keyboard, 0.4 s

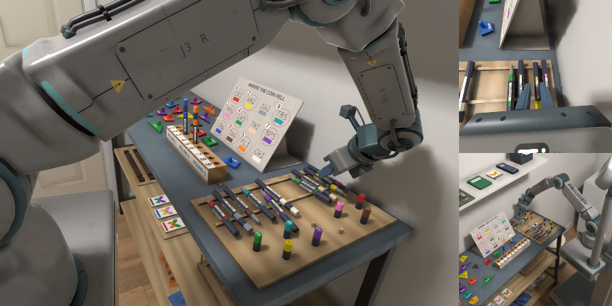R 264 336 629, -24 76 60, 85 -13 51, 18. Base. Camera 391, 3 43 90, 100 -7 0

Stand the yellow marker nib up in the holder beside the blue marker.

> d2 f13 w1
